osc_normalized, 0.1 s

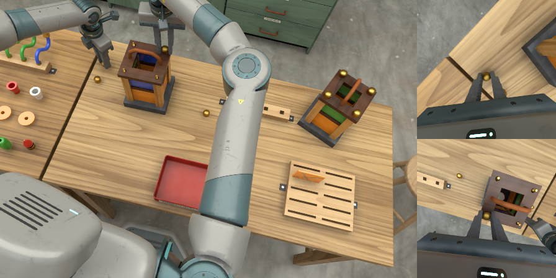R 720 26 209, 0 0 -100, -17 99 0, 24. L 744 278 15, 0 0 -100, -55 -83 0, 24. Base. Camera 74 -196 1053, 41 2 -91, 22 -97 8

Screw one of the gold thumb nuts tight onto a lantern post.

[0.000, 0.004, -0.001, 0.001, -0.001, -0.328, 1.00, 0.000, 0.000, 0.000, 0.000, 0.000, 0.000, 1.00, 0.000, 0.000, 0.000]
